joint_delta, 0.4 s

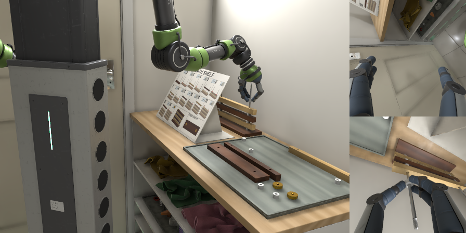R joints 30 4 95 -33 -75 -91, 489 -504 162, 35 -5 -93, 33 94 7, 6, tips 0 -12 145, 12 11 146, -12 11 147. L joints -9 -48 111 0 -53 -1, 237 193 66, 75 -13 -64, -63 11 -77, 126, tips 0 75 145, 12 -74 147, -12 -74 147. Torso joints 790. Base. Camera -930 -583 475, 92 27 -28, 29 -96 2

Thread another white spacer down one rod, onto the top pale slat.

R502491470494543527494t500502499i500498499m500498499 L499500500500500501500t500500500i500500500m500500500 B500500500
